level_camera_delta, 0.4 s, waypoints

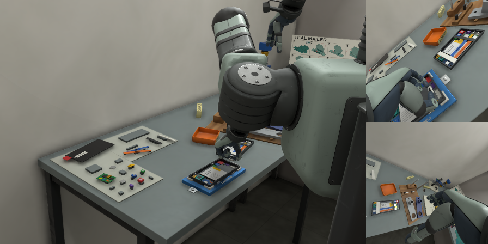R 290 216 1161, 0 100 0, -9 0 100, 81, tips 13 -10 103, 18 89 104, 3 90 105, -11 90 102. L 186 576 1092, 29 96 6, 76 -19 -62, 7, tips 14 -25 91, 15 -51 92, 5 -37 56, -8 -35 50. Base. Camera 618, 2 38 92, 100 -5 0

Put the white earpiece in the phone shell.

R500500500500500500500 L509512503500500499493t500496499i500504498m500500501r500500500 B500500500
